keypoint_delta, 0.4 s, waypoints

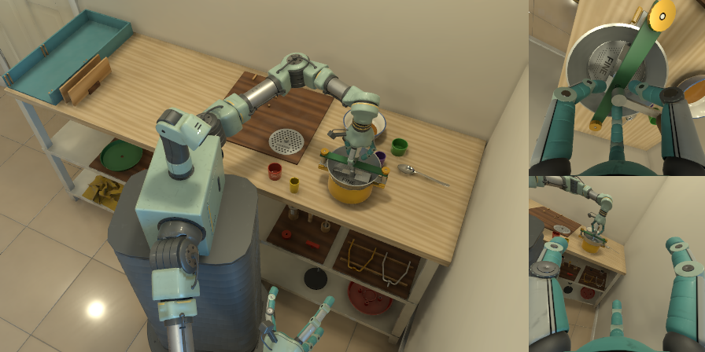R 75 1024 441, 47 10 87, 88 4 -48, 142, tips 0 -82 147, 71 41 147, -71 41 147. L 282 1252 1073, 0 100 1, -54 -1 84, 39, tips 0 28 146, 23 -12 146, -24 -14 146. Base. Camera 1421, -1 78 62, 100 2 0

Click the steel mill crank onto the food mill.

R500500500500501499500500499 L500491500498500503503500496t500502500i502498500m498499500 B500500500
